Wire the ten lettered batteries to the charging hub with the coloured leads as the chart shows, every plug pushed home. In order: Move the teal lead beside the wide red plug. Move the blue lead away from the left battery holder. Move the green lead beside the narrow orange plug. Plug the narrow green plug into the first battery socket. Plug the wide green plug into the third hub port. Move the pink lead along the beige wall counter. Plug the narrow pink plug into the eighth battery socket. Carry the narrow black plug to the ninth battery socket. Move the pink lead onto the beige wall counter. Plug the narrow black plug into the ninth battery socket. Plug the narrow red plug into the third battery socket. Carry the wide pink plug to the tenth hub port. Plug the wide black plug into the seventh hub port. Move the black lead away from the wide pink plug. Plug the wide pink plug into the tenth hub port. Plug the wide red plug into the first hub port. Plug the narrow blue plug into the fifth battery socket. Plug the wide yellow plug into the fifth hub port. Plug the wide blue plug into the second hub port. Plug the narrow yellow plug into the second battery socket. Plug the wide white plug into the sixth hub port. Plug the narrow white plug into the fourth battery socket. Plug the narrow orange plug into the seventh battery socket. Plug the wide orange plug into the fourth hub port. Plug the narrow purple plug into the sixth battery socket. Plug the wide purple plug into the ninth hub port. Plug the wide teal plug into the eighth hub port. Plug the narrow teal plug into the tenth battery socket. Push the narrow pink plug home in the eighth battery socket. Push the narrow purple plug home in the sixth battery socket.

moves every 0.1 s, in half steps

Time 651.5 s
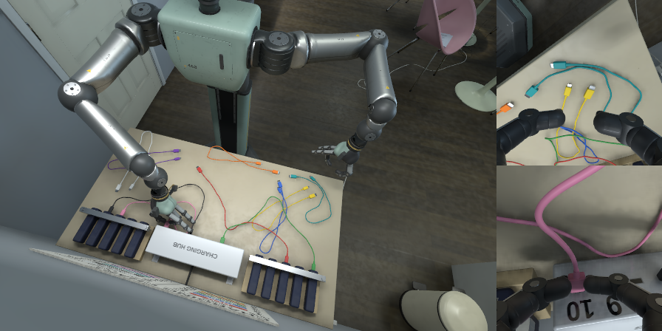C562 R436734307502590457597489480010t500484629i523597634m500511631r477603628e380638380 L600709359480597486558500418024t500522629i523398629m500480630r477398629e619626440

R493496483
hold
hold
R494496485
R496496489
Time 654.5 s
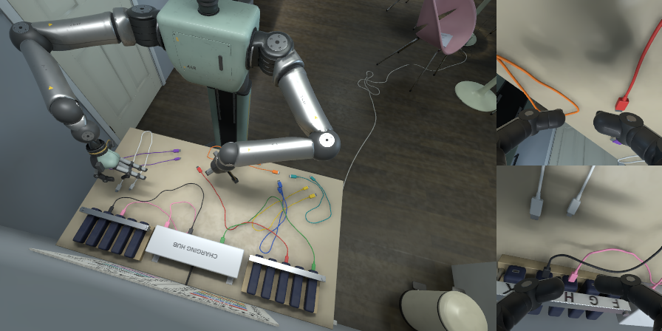C562 R384713345511595470598496521026t500477629i523601630m500521630r477603629e339623424 L479726368482591538417506444024t500522629i523398629m500480630r477398629e568645347

R404492572507474507500 L387522509500522502500e367506457
R406490570505476507500 L405524510502512502500
R406490570505478507500 L436528508
R408490571505482505500 L467528505
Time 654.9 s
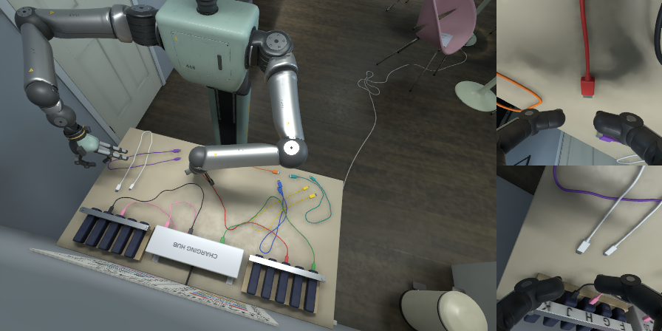C562 R362711362511596476592499538026t500477629i523601630m500521630r477603629e334623445 L461733370485590540413507451024t500522629i523398629m500480630r477398629e544647341

R415490566503486505500 L488518502498500502500
R426492557503492505500
R443494544 L502500500
R461494532 L502500500500500500500
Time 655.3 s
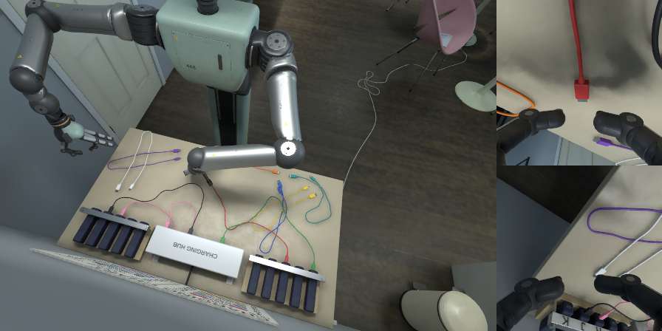C562 R347710373511597478590500543026t500477629i523601630m500521630r477603629e333625460 L460734370484591539413506451024t500522629i523398629m500480630r477398629e542649341

R479496517500500500500
hold
hold
hold
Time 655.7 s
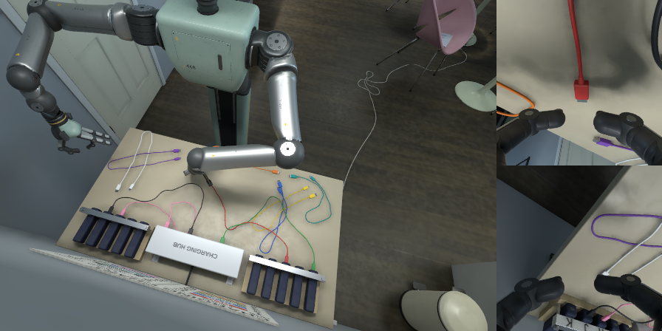C562 R345710374511597478590500543026t500477629i523601630m500521630r477603629e333626463 L460734370485591540413506451024t500522629i523398629m500480630r477398629e542649341

hold
hold
R504496503 L504498501
hold
R504496501 L504498501
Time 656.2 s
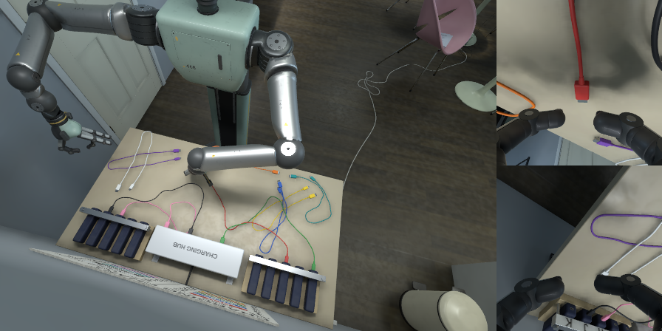C562 R346709374511597478590500543026t500477629i523601630m500521630r477603629e333626463 L460734370485591540413506451024t500522629i523398629m500480630r477398629e542649341

R504498501
hold
L502500500
L504510501
L508522499
